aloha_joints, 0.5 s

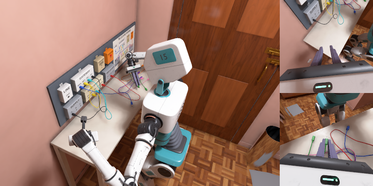R joints 104 58 -113 79 -49 105 -125, 375 -327 65, -53 35 -77, 56 83 -1, 12. L joints 137 103 -93 109 -61 104 -30, 330 419 234, 38 -45 -81, -77 -64 0, 31. Torso joints 247. Base. Camera -147 877 1117, 29 -70 -66, -90 -43 6
[2.397, 1.796, -1.630, 1.904, -1.067, 1.817, -0.516, 0.24, 1.817, 1.016, -1.969, 1.382, -0.854, 1.838, -2.187, 0.09, 0.247, 0.000, 0.000, 0.000]

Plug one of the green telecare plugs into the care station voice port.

[2.398, 1.797, -1.630, 1.904, -1.067, 1.817, -0.516, 0.24, 1.854, 1.138, -1.935, 1.553, -0.775, 1.633, -1.796, 0.00, 0.247, 0.000, 0.000, 0.000]
